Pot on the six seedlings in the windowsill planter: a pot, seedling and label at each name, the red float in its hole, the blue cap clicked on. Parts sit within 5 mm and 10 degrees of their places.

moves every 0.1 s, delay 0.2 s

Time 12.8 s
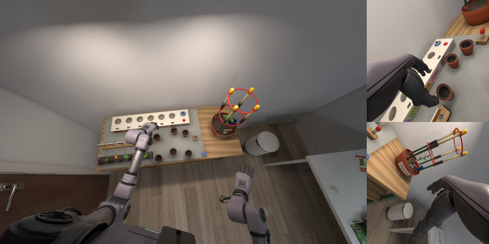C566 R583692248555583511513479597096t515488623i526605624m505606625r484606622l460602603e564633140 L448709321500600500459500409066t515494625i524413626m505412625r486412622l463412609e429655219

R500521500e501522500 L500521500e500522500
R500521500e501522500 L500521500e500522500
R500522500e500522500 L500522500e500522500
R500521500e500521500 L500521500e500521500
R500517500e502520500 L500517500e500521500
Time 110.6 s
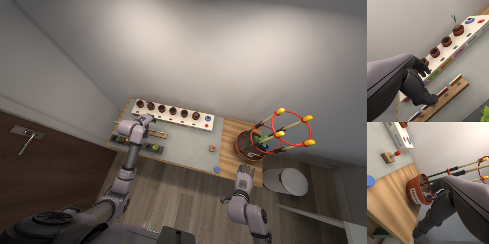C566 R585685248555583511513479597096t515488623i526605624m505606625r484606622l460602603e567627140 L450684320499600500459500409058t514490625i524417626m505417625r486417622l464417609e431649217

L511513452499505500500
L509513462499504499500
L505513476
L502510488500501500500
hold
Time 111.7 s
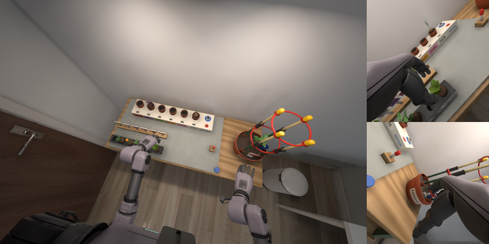C566 R585685248555583511513479597096t515488623i526605624m505606625r484606622l460602603e567627140 L456692294500600500451500413058t514490625i524417626m505417625r486417622l464417609e438645194

L500529500t501499500i500501500m500501500r500502500l501503500
L500534500t501495500i500505500m500505500r500505500l501506500
L500535500l501506500
L500528500t500496500i500505500m500505500r500505500l501506500
L500520500t500496500i500505500m500505500r500505500l501506500
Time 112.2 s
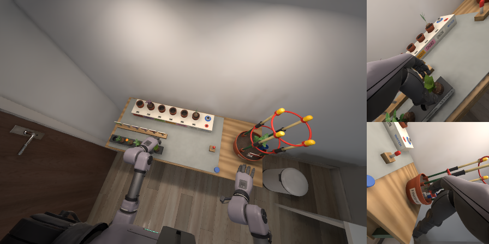C566 R585685248555583511513479597096t515488623i526605624m505606625r484606622l460602603e567627140 L456705294500600500451500413053t515487625i523420626m505419625r486420622l465421609e437646195

L500510500t500496500i499506500m500505500r500505500l501506500
Lt500496500i499506500m500505500r500505500l501505500
Lt500496500i499506500m500505500r500506500l501505500
Lt500495500i499506500m500505500r500506500l501505500
Lt500495500i499506500m500505500r501506500l501505500
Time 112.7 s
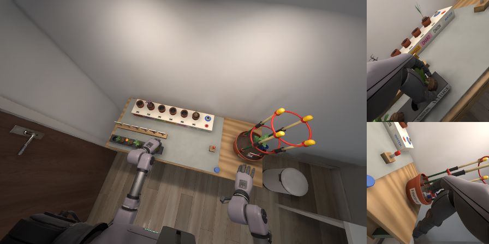C566 R585685248555583511513479597096t515488623i526605624m505606625r484606622l460602603e567627140 L456712294500600500451500413039t515481625i523428626m505427625r487427622l467429609e437646196

Lt500495500i499506500m500505500r501506500l501504500
Lt500499499m500505500r501506500l501504500
Li500501499m500505500r501506500l501504500
Lt500495499i500504499m500500499l501504500
Lt500490499i500506499
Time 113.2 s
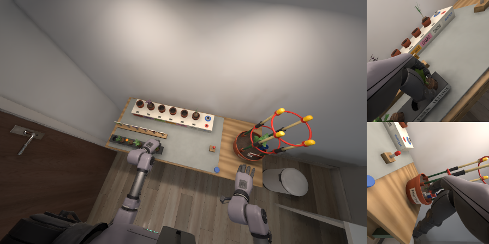C566 R585685248555583511513479597096t515488623i526605624m505606625r484606622l460602603e567627140 L456712294500600500451500413029t515478625i522434626m505434625r488437622l468436609e437646196

L499499500t500492499i500505499l500501500
L500495500m500501500
L500488500m500502500
L500477500
L500468503
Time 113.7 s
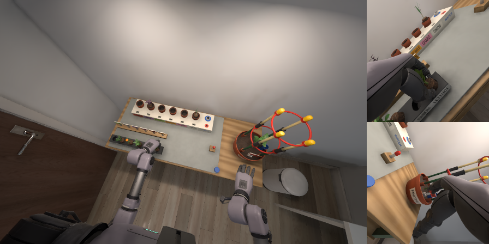C566 R585685248555583511513479597096t515488623i526605624m505606625r484606622l460602603e567627140 L456710294500600500451500413027t515476624i522435626m505433625r488440622l469440609e437646195

L501467517
L502470533t501494499
L503474547
L503478552i500505499
L503482556
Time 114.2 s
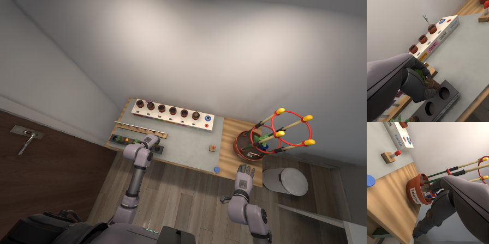C566 R585685248555583511513479597096t515488623i526605624m505606625r484606622l460602603e567627140 L456695303500600500451500413026t515476624i522435626m505434625r488440622l469439609e437648205

L503487559
L503490558t502493499i500506499m500502500r500501500
L504490558t502492499
L503489559l500501500
L503490557t501493499m500502499
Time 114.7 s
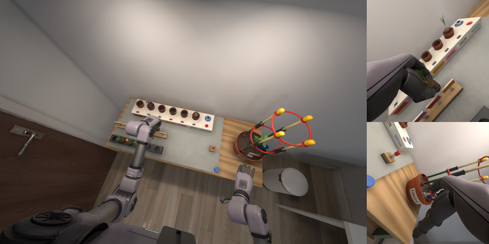C566 R585685248555583511513479597096t515488623i526605624m505606625r484606622l460602603e567627140 L458688332500600500451499413025t515475624i522436626m505434625r488440622l469439609e438649236

L504491558
L504494556
L503502549
L502509538
L501513523
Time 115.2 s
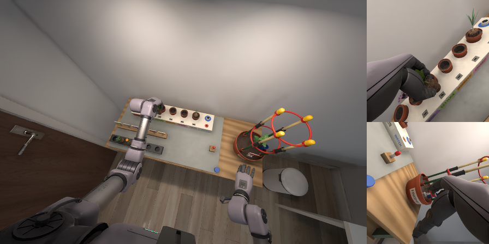C566 R585685248555583511513479597096t515488623i526605624m505606625r484606622l460602603e567627140 L460684362500600499451499413024t516475624i522436626m505435625r488441622l469440609e443639264

L501512512
L500509503
hold
L500500500
hold
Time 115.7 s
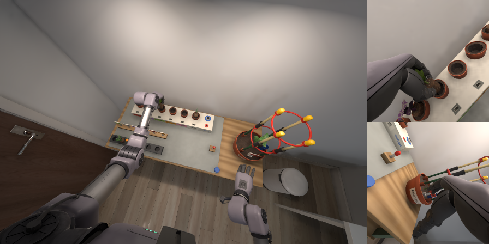C566 R585685248555583511513479597096t515488623i526605624m505606625r484606622l460602603e567627140 L461689370500600500451500413024t516475624i522436626m505435625r488441622l469440609e444635270

hold
L501502500502500501500
L502506501503500503500
L502513501t500493498
L501518501
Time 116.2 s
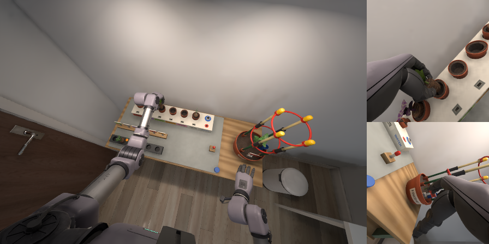C567 R578689244555583511513479597096t515488623i526605624m505606625r484606622l460602603e560632136 L454694367498600502451501413024t516475624i522436626m505435625r488441622l469440609e438640265

L499519501
L500518500t500495500i500504499m500501500
L500512500t500498500i500501500
Lt501500500i500499500m500499500
L500501500t501501500r500499500l500499500
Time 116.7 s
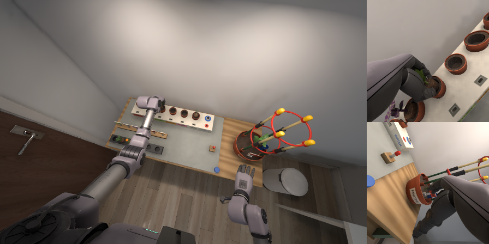C566 R585685248555583511513479597096t515488623i526605624m505606625r484606622l460602603e567627140 L461699371497600502451501413024t515475625i522436626m505435625r488441622l469440609e446634271

Li500499500m500499500r500498500l500498500
Lt500501500i500499500m500499500
Lt500503500i500497500m500497500r500496500l499496500
Lt500507499i501493499m500493500r499492500l498492500
Lt499511499i501489499m500490500r499490500l498489501
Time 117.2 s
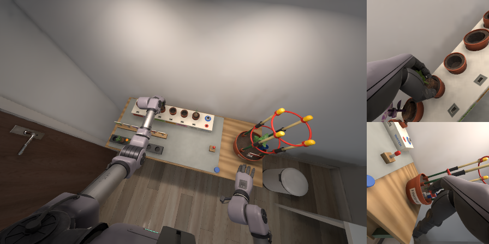C566 R585685248555583511513479597096t515488623i526605624m505606625r484606622l460602603e567627140 L461699371497600503451501413029t516477625i522433626m505433625r488439622l469438609e446634271

Lt499515499i501488499m500488500r499485500l497487501
Lt500510500i501488500m500490500r499488500l497486500
Lt500503500i501494500r499489500l498490499
Lt500499501
hold
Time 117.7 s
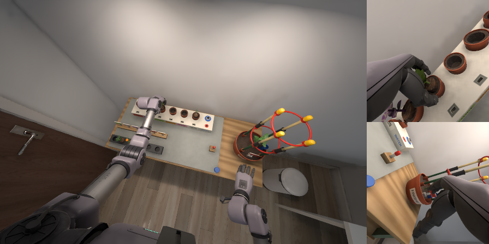C566 R585685248555583511513479597096t515488623i526605624m505606625r484606622l460602603e567627140 L461699371497600503451501413059t515491624i524417625m505418625r486421622l465419610e446634271

L500499500t500499500l500499500
L500498500t500499500
L500498500
L500498500
L500497500
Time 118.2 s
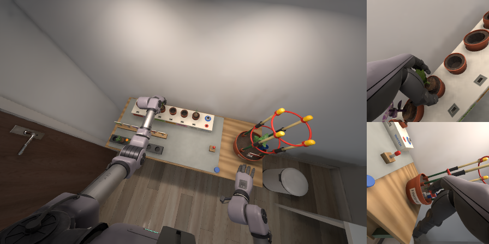C566 R585685248555583511513479597096t515488623i526605624m505606625r484606622l460602603e567627140 L461698371497600503451501413057t515489624i524417625m505417625r486417622l464417609e446635271

L500496500
L500492500
L500486500
L500474500
L499463499i500499500r500499500
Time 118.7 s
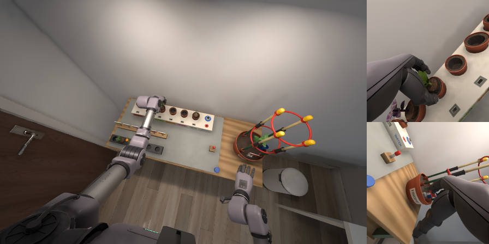C566 R585685248555583511513479597096t515488623i526605624m505606625r484606622l460602603e567627140 L461695371497600503451501413057t515489624i524417625m505417625r486417622l464417609e446635270

L495458496
L489462491500499500500
L477474480499497500500
L466486470499496499500
L459500464499496499500
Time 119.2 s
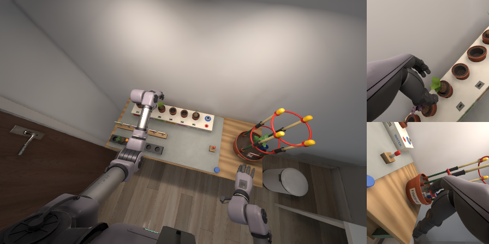C566 R585685248555583511513479597096t515488623i526605624m505606625r484606622l460602603e568627140 L456677367497600503453501412057t515489624i524417625m505417625r486417622l464417609e441638265

L458507463499496499500
L459510464499495499500
L459511464499495499500
L458511463499496499500
L458511463499496500500
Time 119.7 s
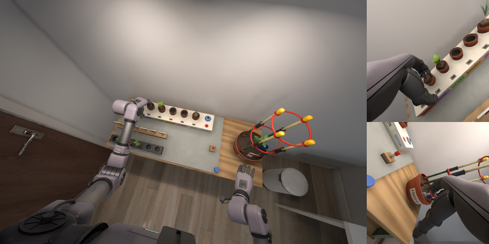C566 R585685248555583511513479597096t515488623i526605624m505606625r484606622l460602603e568627140 L435679349498600502460501408057t515489624i524417625m505417625r486417622l464417609e418643247

L458510464500496500500
L458511463500495499500
L458511463499495499500
L459511464499495499500
L459510464499496499500
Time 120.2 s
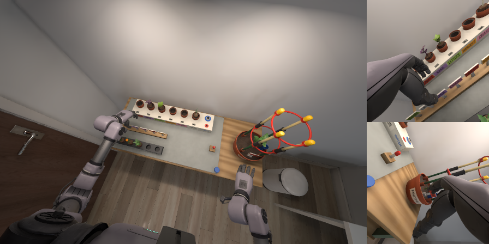C566 R585685248555583511513479597096t515488623i526605624m505606625r484606622l460602603e568627140 L414685330499600501468501405057t515489624i524417625m505417625r486417622l464417609e389633227

L458511463499496499500
L463511468500496499500
L471512474500497500500
L480512482500498500500
L488511490
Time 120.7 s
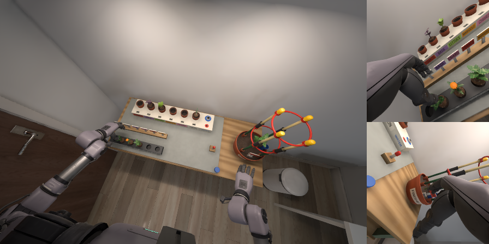C567 R578689244555583511513479597096t515488623i526605624m505606625r484606622l460602603e560631136 L388694309500600500474500403057t515489624i524417625m505417625r486417622l464417609e361616213

L496506497500499500500
hold
hold
L500503500
L500508500
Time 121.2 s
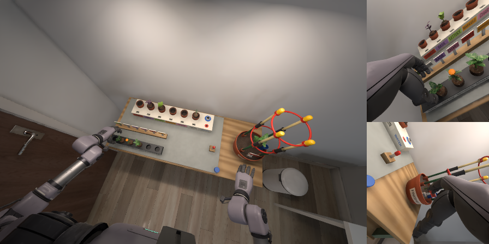C566 R585685248555583511513479597096t515488623i526605624m505606625r484606622l460602603e567627140 L392693310500600500476500403057t515489624i524417625m505417625r486417622l464417609e368611215

L499518500
L499527501t500498500i500502500m500501500r500502500l500502500
L500533500t500495500i500505500m500505500r500505500l501505500
L501534500l501505500
L501527500t500495500i500505500m500505500r500505500l501505500
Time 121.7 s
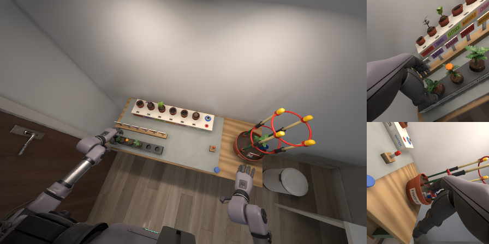C567 R578689244555583511513479597096t515488623i526605624m505606625r484606622l460602603e560632136 L384707307500600500476500403054t515488624i524419625m505418625r486418622l465419609e369625210

L500518500t500496500i500505500m500505500r500505500l501505500
L500509500t500496500i500505500m500505500r500505500l501505500
Lt500496500i500505500m500505500r501506500l501505500
Lt500496500i500505500m500505500r501506500l501505500
Lt500496500i500505500m500505500r501506500l501505500
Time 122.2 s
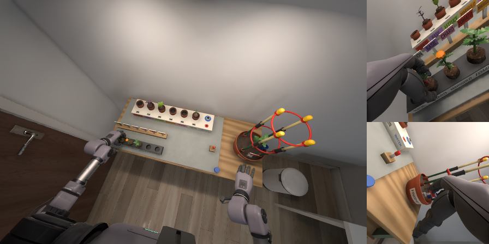C566 R585685248555583511513479597096t515488623i526605624m505606625r484606622l460602603e567627140 L392712311500600500476500403039t515481624i523426625m505427625r487427622l466427609e383628214

Lt500496500i500505500m500505500r501506500l501505500
Lt500496500i500505500m500505500r501506500l501505500
Lt500495500i500505500m500505500r501506500l501505500
Lt500498500i500501500m500500499r500503500
Lt500494498i500502499m500500499
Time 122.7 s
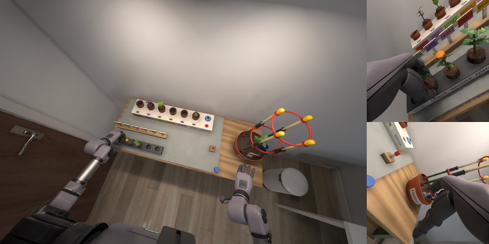C566 R585685248555583511513479597096t515488623i526605624m505606625r484606622l460602603e567627140 L392712311500600500476500403029t515477625i522433626m505433626r488436622l468435609e383628214

Lt501492498i500502499
Lt501492498i500504499m500503500r500501500l500501500
L500495500i500505499
L500488500m500504499l500501500
L499476500
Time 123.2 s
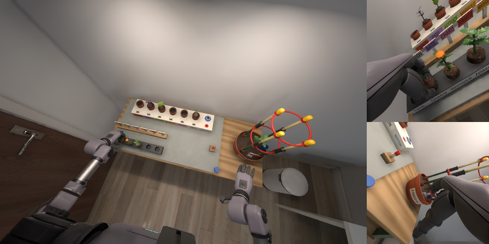C566 R585685248555583511513479597096t515488623i526605624m505606625r484606622l460602603e567627140 L392711310500600500476500403027t515475624i522433625m505433625r488438622l469437609e382627214

L499466500
L498454500
L501449501
L512455505500503500500
L524466510499505499500
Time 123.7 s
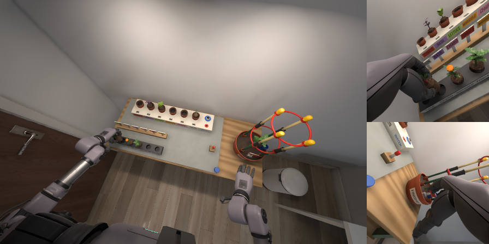C566 R585685248555583511513479597096t515488623i526605624m505606625r484606622l460602603e568627140 L391692311500600500476500403026t515475624i522434625m505434625r488438622l469438609e367610215

L537482517499507499500
L547491522500509500500
L555498524500511500500
L556500524500511500500
L554501524500511500500
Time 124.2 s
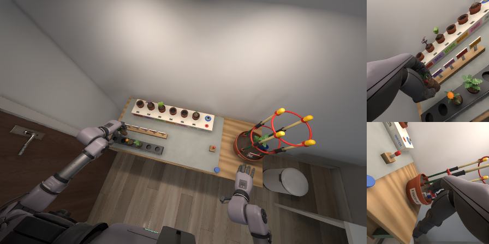C567 R578689243555583511513479597096t515488623i526605624m505606625r484606622l460602603e560632136 L404687315500600500463500407025t515474624i522434625m505434625r488438622l469438609e369626216

L554501524500511500500
L554500524500511500500
L555500525500511500500
L554500524500511500500
L554500524500511500500
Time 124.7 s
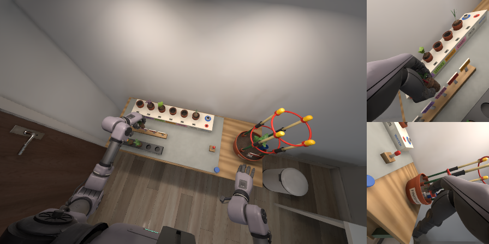C566 R585685248555583511513479597096t515488623i526605624m505606625r484606622l460602603e567627140 L438683331500600500446500416025t515474624i522434625m505434625r488438622l469438609e411644233

L554500524500511500500
L555501524500511500500
L554501524500510500500
L553500524500510500500
L553500524501511500500
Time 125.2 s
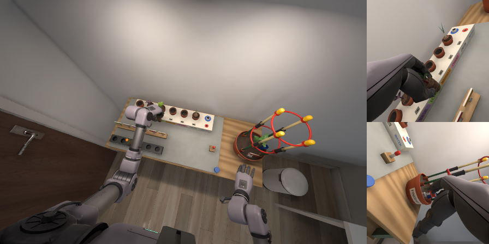C566 R585685248555583511513479597096t515488623i526605624m505606625r484606622l460602603e567627140 L466684343500600499431499428025t515474624i522434625m505434625r488438622l469438609e441646248

L553500524501511500500
L554501524500511500500
L551501523500510499500
L544505519501508499500
L535510515501507500500
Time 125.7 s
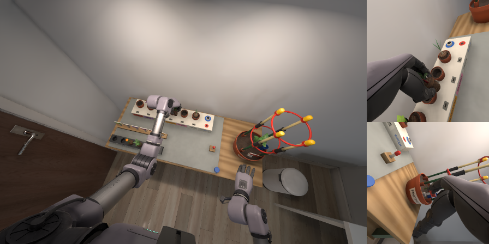C566 R585685248555583511513479597096t515488623i526605624m505606625r484606622l460602603e567627140 L494684355500600499418499443025t515474624i522434625m505434625r488438622l469438609e461636264

L521513509500504500500
L511511505500502500500
L503507502
hold
hold
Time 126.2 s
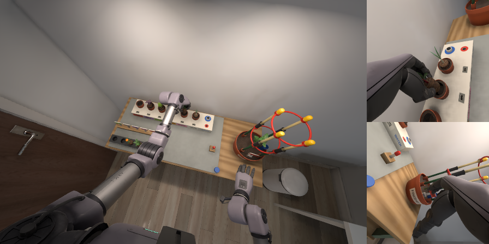C566 R585685248555583511513479597096t515488623i526605624m505606625r484606622l460602603e567627140 L504689359500600499414499449025t515474624i522434625m505434625r488438622l469438609e467628272

hold
L500503500500500501500t500495499i500504499r500501500
L501506500500500502500
L501512500
L500517500
L499520500
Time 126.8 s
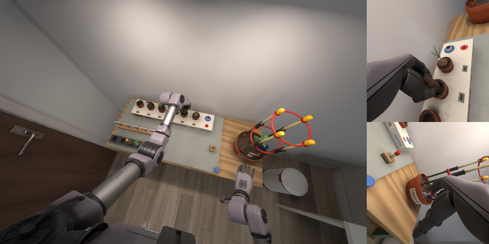C566 R585685248555583511513479597096t515488623i526605624m505606625r484606622l460602603e567627140 L505691360498600500414498449025t515474624i522434625m505434625r488439622l469438609e468628273

L500517500t500496500i500503500
L500511500t500499500i500501500m500501500
L500505500t500501500i500499500m500499500
Lr500499500l500499500
Li500499500m500498500r500498500l500498500
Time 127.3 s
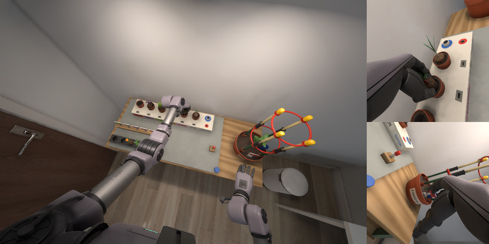C566 R585685248555583511513479597096t515488623i526605624m505606625r484606622l460602603e567627140 L504698360498600500414498449025t514475624i522434625m505434625r488439622l469438609e467626275

Lt500501500i500499500
Lt500503500i500497500m500497500r500496500l499496500
Lt500507500i501492500m500493500r499492500l498492500
Lt501510500i501489500m500490500r499486500l497488500
Lt501511500i501488500m500488500r499488500l497484500
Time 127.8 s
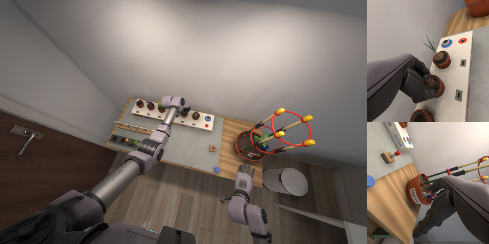C566 R585685248555583511513479597096t515488623i526605624m505606625r484606622l460602603e567627140 L504699360498600500414498449031t514477624i522431625m505431625r488436622l468434609e467626275

Lr499488500
Lr499492499
hold
Lr500498500
L500499500
